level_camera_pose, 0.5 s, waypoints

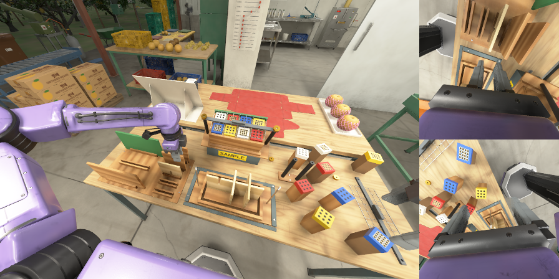R 427 355 87, -1 100 0, -55 -1 -84, 94. L -133 477 355, 1 100 0, 10 0 100, 25. Base. Head 13 47. Camera 677, 0 73 69, 100 0 0
R607589272499600500445499416094 L467619339501600500510500600025 B500500500 E500500

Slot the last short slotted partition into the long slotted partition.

L458633341500600500526500597025
